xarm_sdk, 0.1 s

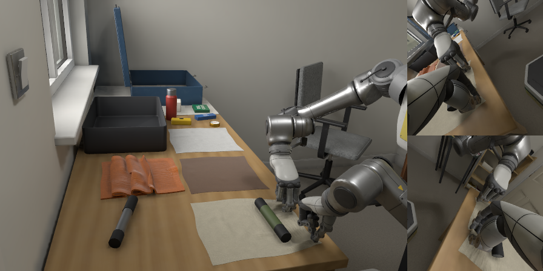R 521 -59 15, 0 0 -100, 16 99 0, 10, tips 17 41 132, 25 67 134, 7 68 133, -11 44 69. L 518 91 14, 0 0 -100, -5 100 0, 0, tips 18 -47 132, 19 -56 133, 7 -48 68, -11 -46 60. Base. Camera 990 695 551, -24 -90 -36, -97 24 5
right.set_servo_cartesian([520.8, -59.2, 14.9, 179.9, 0.0, 171.0])
right.set_gripper_position(85)
right.move_thumb(17.1, 40.5, 131.9)
right.move_index(25.1, 66.5, 134.1)
right.move_middle(6.7, 67.7, 133.3)
right.move_ring(-10.9, 43.6, 69.0)
left.set_servo_cartesian([517.8, 91.3, 14.2, 179.9, 0.0, -177.3])
left.set_gripper_position(0)
left.move_thumb(18.1, -47.0, 132.1)
left.move_index(18.8, -56.2, 133.1)
left.move_middle(7.0, -48.2, 67.9)
left.move_ring(-11.1, -46.3, 60.1)
base.move(0.0, 0.0, 0.0)

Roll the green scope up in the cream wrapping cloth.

right.set_servo_cartesian([521.1, -57.9, 12.3, 179.9, 0.0, 171.0])
right.set_gripper_position(0)
right.move_thumb(18.6, 61.6, 123.2)
right.move_index(23.5, 54.7, 130.8)
right.move_middle(5.7, 57.1, 129.8)
right.move_ring(-10.9, 43.6, 66.1)
left.set_servo_cartesian([517.8, 91.2, 12.7, 179.8, -0.1, -177.3])
left.move_thumb(22.1, -80.7, 112.7)
left.move_index(24.6, -24.8, 113.6)
left.move_middle(7.0, -48.0, 67.9)
left.move_ring(-11.1, -46.1, 59.8)
